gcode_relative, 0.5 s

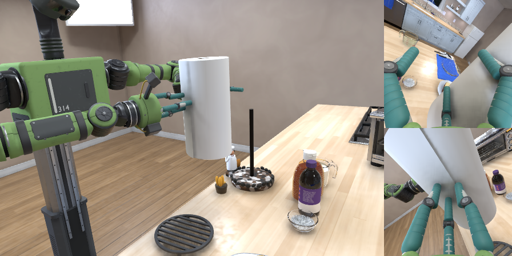R 483 112 406, 27 96 1, 96 -27 1, 29. L 540 282 407, 99 -15 0, -8 -50 86, 102. Camera 960 -456 545, -60 75 -28, 79 60 -7

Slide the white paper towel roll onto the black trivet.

T1 G91 G1 X-13.2 Y-71.8 Z-89.8 A0.0 B0.0 C0.0 S28.8
T2 G91 G1 X-13.6 Y-71.2 Z-89.5 A0.0 B0.0 C0.0 S102.0
